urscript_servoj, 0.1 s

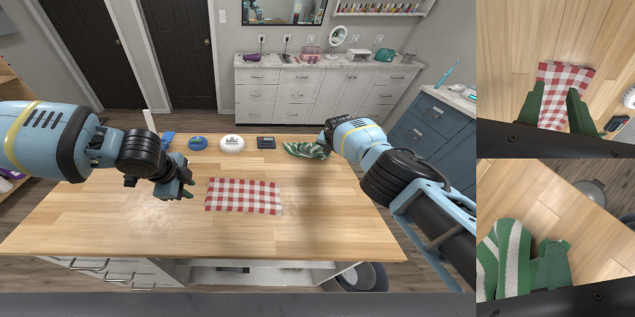R joints 92 16 -78 14 -119 59 45, 716 -412 867, 31 -27 -91, -65 -76 1, 0. L joints 130 42 -123 124 79 -52 -7, 436 145 980, 26 -21 -94, 96 0 27, 30. Torso joints 473. Base. Head 0 45. Camera 149 1 1395, 71 0 -71, 0 -100 0
servoj([1.6031, 0.2793, -1.3532, 0.2479, -2.0768, 1.0337, 0.7770]) # right
rq_move(255) # right
servoj([2.2712, 0.7265, -2.1542, 2.1687, 1.3840, -0.9013, -0.1245]) # left
rq_move(186) # left
set_torso([0.473])
set_base([0.000, 0.000, 0.0000])
set_head([0.0008, 0.7848])

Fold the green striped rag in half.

servoj([1.5849, 0.3563, -1.3662, 0.4021, -2.0889, 1.0819, 0.8578]) # right
servoj([2.2731, 0.7255, -2.1528, 2.1683, 1.3859, -0.9026, -0.1248]) # left
